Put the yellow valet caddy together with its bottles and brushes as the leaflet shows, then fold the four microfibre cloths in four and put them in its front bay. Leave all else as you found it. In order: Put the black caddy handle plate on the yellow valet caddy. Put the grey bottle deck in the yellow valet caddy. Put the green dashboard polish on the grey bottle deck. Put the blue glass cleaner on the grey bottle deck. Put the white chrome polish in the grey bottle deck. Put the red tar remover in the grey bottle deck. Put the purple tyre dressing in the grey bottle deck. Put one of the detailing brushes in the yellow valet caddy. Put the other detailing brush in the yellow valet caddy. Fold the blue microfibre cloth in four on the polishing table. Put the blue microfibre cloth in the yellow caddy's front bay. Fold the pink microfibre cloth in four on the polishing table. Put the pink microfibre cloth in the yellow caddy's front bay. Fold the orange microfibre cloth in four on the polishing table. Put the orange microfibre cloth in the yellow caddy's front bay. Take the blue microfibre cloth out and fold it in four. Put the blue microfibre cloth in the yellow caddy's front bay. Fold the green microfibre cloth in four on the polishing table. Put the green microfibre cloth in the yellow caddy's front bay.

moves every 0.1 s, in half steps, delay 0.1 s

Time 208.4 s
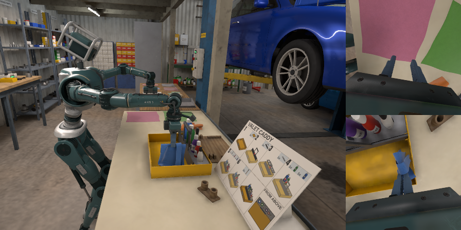C519 R500613472500600500515500401004e426562484 L455613667500600499599500516041e393553708

hold
hold
R501510508494500499500
R500520516488500497500
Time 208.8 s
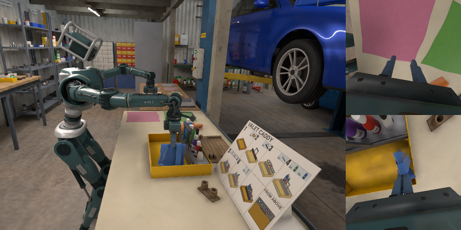C519 R500613472500600500515500401004e426562484 L455613667500600499599500516041e393553708

R498524520486500497500
R498520520486500497500
R496520522486500497500
R496520524486500497500
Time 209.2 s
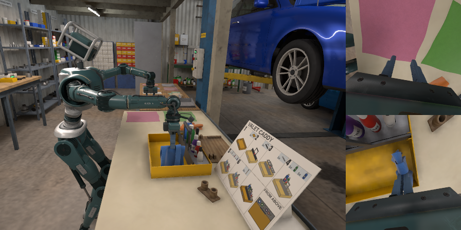C519 R500618476502599489515489402004e424564481 L455613667500600499599500516041e393553708

R496520522486500497500
R496520522486500499500
R496520522486500499500
R496520522486500497500
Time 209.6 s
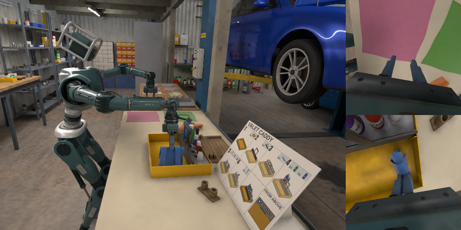C519 R499622481503598479515479403004e423565480 L455613667500600499599500516041e393553708

R496520522486500497500
R496520520486500497500
R498520522488500497500
R498520522488500497500
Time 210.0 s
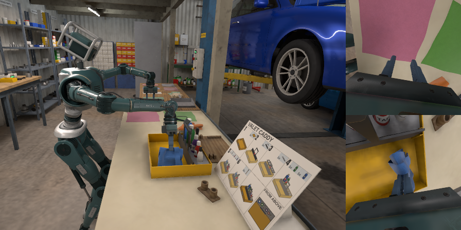C519 R499626485506595469514468406004e424566481 L455614667500600499599500516041e393553708

R496520522488500499500
R496520522486500499500
R496520522486500497500
R496520522486500497500
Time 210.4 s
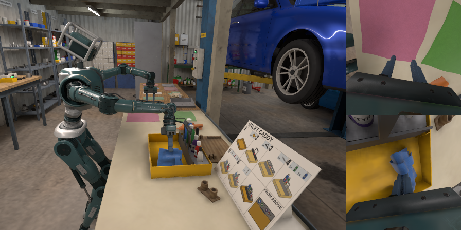C519 R498630490507591460514459410004e426568483 L455613667500600499599500516041e393553708

R496520522488500499500
R496520522488500499500
R496520522486500497500
R496520522486500497500
